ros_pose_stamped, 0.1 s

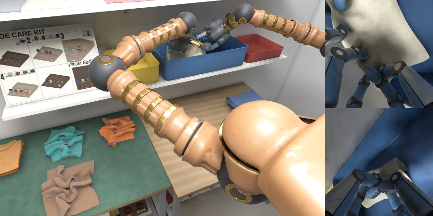R 889 -97 469, 70 24 -68, -70 1 -72, 3, tips 0 1 171, -20 0 142, -4 24 181, -48 1 179. L 883 66 466, 72 -19 -67, -69 -13 -71, 6, tips 0 0 172, 48 0 179, 3 -25 179, 20 0 142. Base. Camera -96 506 920, 72 -27 -64, -34 -94 1
right_pose: {position: {x: 0.8888, y: -0.0971, z: 0.4693}, orientation: {x: -0.675, y: 0.618, z: -0.191, w: 0.355}}
right_gripper: {position: 0.0031}
right_thumb: {thumb_x: 0.0000, thumb_y: 0.0014, thumb_z: 0.1707}
right_index: {index_x: -0.0204, index_y: 0.0004, index_z: 0.1417}
right_middle: {middle_x: -0.0045, middle_y: 0.0241, middle_z: 0.1811}
right_ring: {ring_x: -0.0476, ring_y: 0.0005, ring_z: 0.1787}
left_pose: {position: {x: 0.8828, y: 0.0660, z: 0.4657}, orientation: {x: -0.663, y: 0.628, z: -0.358, w: 0.196}}
left_gripper: {position: 0.0060}
left_thumb: {thumb_x: 0.0000, thumb_y: 0.0003, thumb_z: 0.1723}
left_index: {index_x: 0.0479, index_y: 0.0002, index_z: 0.1789}
left_middle: {middle_x: 0.0034, middle_y: -0.0253, middle_z: 0.1791}
left_ring: {ring_x: 0.0203, ring_y: -0.0001, ring_z: 0.1421}
base: {forward: 0.0000, left: 0.0000, turn_left: 0.000}

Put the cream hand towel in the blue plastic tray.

right_pose: {position: {x: 0.9004, y: -0.0978, z: 0.4624}, orientation: {x: -0.675, y: 0.617, z: -0.193, w: 0.356}}
right_gripper: {position: 0.0000}
right_thumb: {thumb_x: 0.0000, thumb_y: 0.0103, thumb_z: 0.1639}
right_index: {index_x: -0.0203, index_y: 0.0000, index_z: 0.1419}
right_middle: {middle_x: -0.0001, middle_y: 0.0085, middle_z: 0.1732}
right_ring: {ring_x: -0.0474, ring_y: 0.0002, ring_z: 0.1786}
left_pose: {position: {x: 0.8940, y: 0.0660, z: 0.4580}, orientation: {x: -0.662, y: 0.628, z: -0.359, w: 0.197}}
left_gripper: {position: 0.0000}
left_thumb: {thumb_x: 0.0000, thumb_y: -0.0050, thumb_z: 0.1688}
left_index: {index_x: 0.0473, index_y: -0.0001, index_z: 0.1782}
left_middle: {middle_x: 0.0002, middle_y: -0.0107, middle_z: 0.1716}
left_ring: {ring_x: 0.0203, ring_y: 0.0001, ring_z: 0.1421}
